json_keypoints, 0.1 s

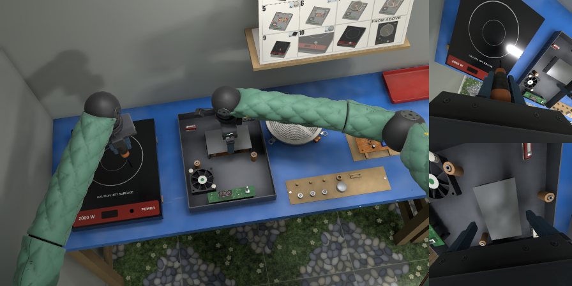R 808 143 79, 0 0 -100, 99 -12 0, 106. L 770 469 246, 0 0 -100, 15 -99 0, 29. Base. Camera 105 317 1415, 46 -8 -89, -26 -96 -5
{"right": {"points": [808.5, 143.1, 199.0, 745.8, 150.0, 79.0, 871.1, 135.4, 79.0]}, "left": {"points": [769.9, 469.1, 366.3, 773.5, 445.0, 246.3, 766.4, 493.4, 246.3]}, "base": [0.0, 0.0, 0.000]}

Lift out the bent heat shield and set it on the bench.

{"right": {"points": [808.5, 142.9, 194.7, 745.9, 150.1, 74.7, 871.3, 134.9, 74.8]}, "left": {"points": [769.9, 469.4, 366.4, 771.5, 459.6, 246.4, 768.6, 479.3, 246.4]}}
